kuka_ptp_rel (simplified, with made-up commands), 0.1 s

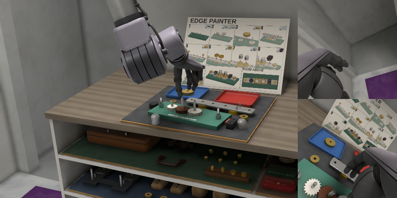R joints -21 20 106 -6 -55 44, 365 -416 105, 1 0 -100, 88 -48 1, 57, tips 15 11 124, 24 83 125, 5 83 125, -11 40 66, -27 38 60. L joints 22 23 85 23 -70 -2, 592 425 230, 0 0 -100, -100 0 0, 96, tips 15 12 123, 26 -105 124, 5 -106 125, -16 -106 122, -40 -102 103. Torso joints 623. Base. Camera -985 -478 599, 92 13 -36, 11 -99 -7

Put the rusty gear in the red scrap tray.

R: PTP_REL {A1 -0.09, A2 -0.69, A3 -0.02, A4 -0.55, A5 0.12, A6 -0.19}
